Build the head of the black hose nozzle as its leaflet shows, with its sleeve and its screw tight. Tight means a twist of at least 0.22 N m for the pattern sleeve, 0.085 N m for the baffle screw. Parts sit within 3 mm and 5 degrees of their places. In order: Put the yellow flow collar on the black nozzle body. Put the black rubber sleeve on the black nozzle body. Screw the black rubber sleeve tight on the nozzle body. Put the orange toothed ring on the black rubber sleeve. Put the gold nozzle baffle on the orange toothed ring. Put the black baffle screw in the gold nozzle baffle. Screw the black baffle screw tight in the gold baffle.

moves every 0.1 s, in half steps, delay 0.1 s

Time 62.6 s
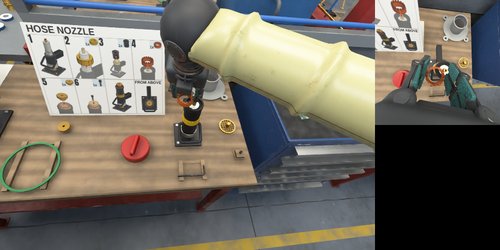C557 R513588332508592538598500480044e599530232

R517516508
hold
R500500500500502500500
hold
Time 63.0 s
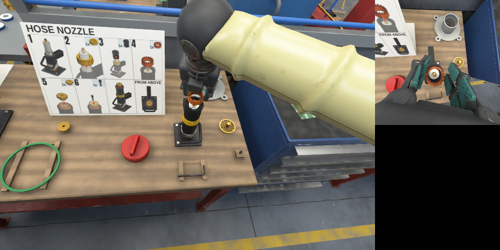C557 R519590335510592538597500474044e600531231

hold
hold
R499498499
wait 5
R497498497
hold
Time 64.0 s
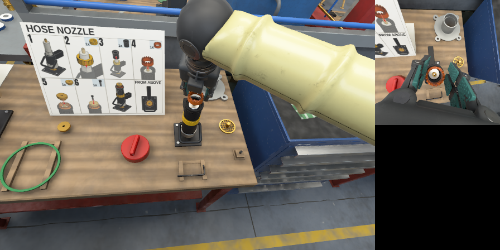C557 R519590335511592538596500473044e600531231

hold
hold
R499512501499500499500
R499524501
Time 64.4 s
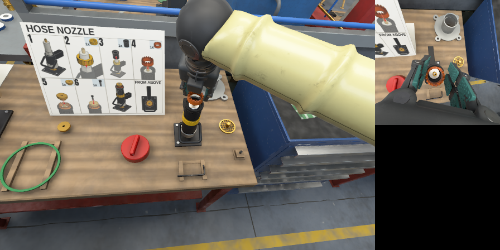C557 R519590335511592538596500473044e600531231

R499524501
R500516500
R500512497
R499510499
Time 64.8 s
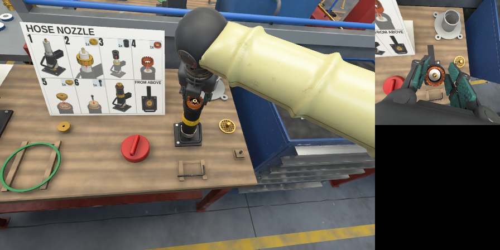C557 R519595335511592537596499473044e600531232

hold
hold
R499508499
R499512499
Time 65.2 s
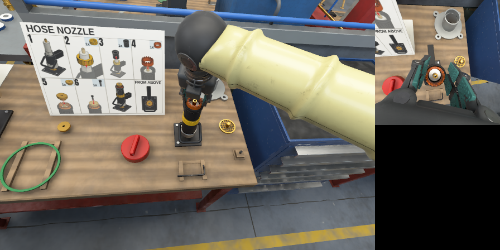C557 R519596335511592537596499473044e600532232

hold
hold
R499502499499500499518
hold
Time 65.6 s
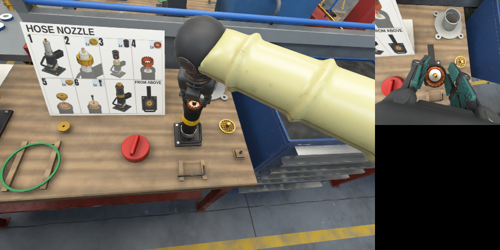C557 R519597335511592538596499473045e600532232

hold
hold
R494486494501496501500
R486462483501492501500e507498490
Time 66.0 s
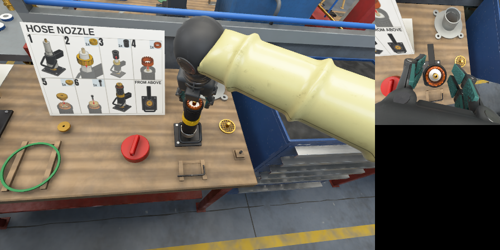C557 R519597335511592537596499474063e600532233

R461452477500486500500e497486494
R429460476500478500500e479476507
R404484482501474499500e465472522
R398510490503476500500e455474535
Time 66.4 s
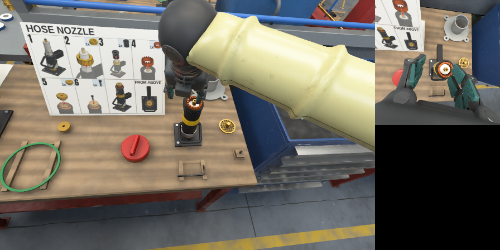C557 R508589330506592539599499486063e599529232

R398528499501480501500e450478543
R400540503500480503500e444484549
R401544505501482501500e441488549
R402546503501482501500e439490549
